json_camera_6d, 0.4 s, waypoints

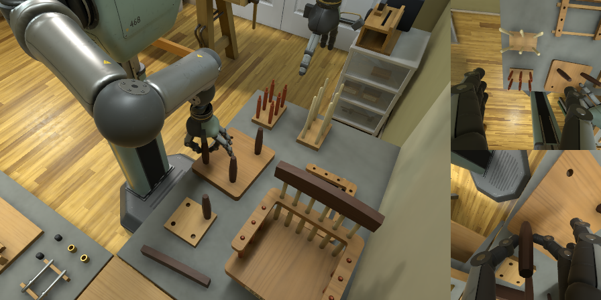R -62 -3 919, 0 61 79, 100 -7 5, 17, tips 0 -18 144, 23 78 145, 0 17 145, -23 78 145. L 249 -266 847, 0 61 79, -54 67 -52, 126, tips 0 76 145, 23 -74 147, 0 -74 147, -23 -74 147. Base. Camera 823, 0 -61 -79
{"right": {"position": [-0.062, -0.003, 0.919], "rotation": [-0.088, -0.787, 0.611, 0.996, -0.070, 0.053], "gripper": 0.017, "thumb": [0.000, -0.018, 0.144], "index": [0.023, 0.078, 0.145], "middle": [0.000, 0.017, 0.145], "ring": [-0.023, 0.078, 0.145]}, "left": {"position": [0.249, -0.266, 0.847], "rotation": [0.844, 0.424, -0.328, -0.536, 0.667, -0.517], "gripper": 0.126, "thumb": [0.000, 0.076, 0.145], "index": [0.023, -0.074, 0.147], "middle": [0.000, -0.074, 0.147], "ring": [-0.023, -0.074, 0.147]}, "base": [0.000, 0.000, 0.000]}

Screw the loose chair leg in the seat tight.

{"right": {"position": [-0.062, -0.003, 0.919], "rotation": [-0.024, -0.790, 0.612, 1.000, -0.019, 0.013], "gripper": 0.025, "thumb": [0.000, -0.023, 0.143], "index": [0.023, 0.078, 0.145], "middle": [0.000, 0.021, 0.145], "ring": [-0.023, 0.078, 0.145]}, "left": {"position": [0.250, -0.266, 0.847], "rotation": [0.844, 0.424, -0.329, -0.536, 0.667, -0.517], "gripper": 0.126, "thumb": [0.000, 0.076, 0.145], "index": [0.023, -0.074, 0.147], "middle": [0.000, -0.074, 0.147], "ring": [-0.023, -0.074, 0.147]}, "base": [0.000, 0.000, 0.000]}
